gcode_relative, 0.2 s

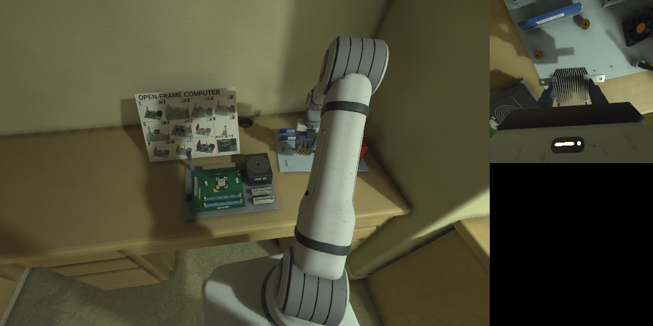R 591 -237 111, 0 -1 -100, -33 -94 1, 59. Camera -1 136 778, 63 -12 -77, -19 -98 0

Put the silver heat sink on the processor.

G91 G1 X-7.6 Y43.6 Z14.1 A-0.2 B-0.1 C1.6 S49.2
